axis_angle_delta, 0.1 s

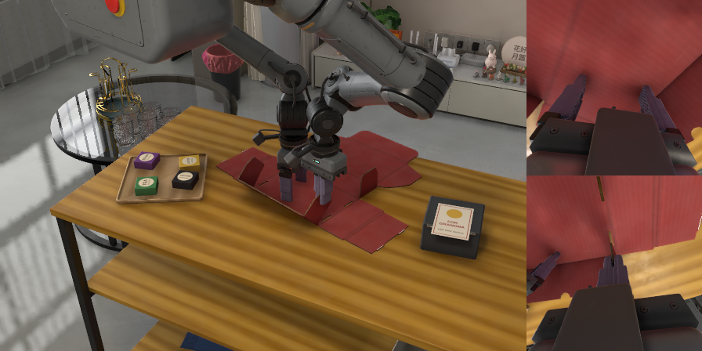R 327 -127 73, -1 0 -100, -4 -100 0, 3. L 380 12 15, 0 0 -100, -95 -33 0, 83. Base. Camera -628 -902 933, 59 60 -54, 69 -72 -4

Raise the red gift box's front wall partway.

right position: 1.8 -0.1 -1.4; rotation: 0.10 0.99 -0.11 4.7; gripper: 0.4
left position: -0.1 0.0 -1.0; rotation: -0.66 0.06 -0.75 0.3; gripper: 8.4
